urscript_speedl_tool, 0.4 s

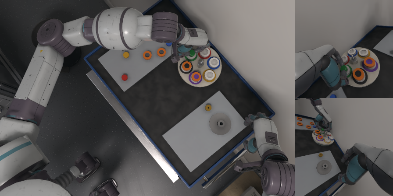R 346 887 26, 0 100 1, 27 -1 96, 46, tips 21 25 153, 34 92 155, 9 91 155. L 176 982 351, 3 99 -10, -94 -1 -34, 8, tips 24 -37 133, 27 -76 135, 9 -55 79. Base. Camera 1042, 0 99 17, 100 0 0

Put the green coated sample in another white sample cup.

speedl(in_tool([0.000, 0.000, 0.000, 0.00, 0.00, 0.00]), a=5) # right
rq_move(155) # right
set_thumb([0.000, 0.000, 0.000]) # right
set_index([0.000, 0.000, 0.000]) # right
set_middle([0.000, 0.000, 0.000]) # right
speedl(in_tool([-0.007, -0.002, 0.008, 0.00, 0.00, 0.00]), a=5) # left
rq_move(255) # left
set_thumb([0.000, 0.000, 0.000]) # left
set_index([0.000, 0.000, 0.000]) # left
set_middle([0.000, 0.000, 0.000]) # left
set_base([0.000, 0.000, 0.000])
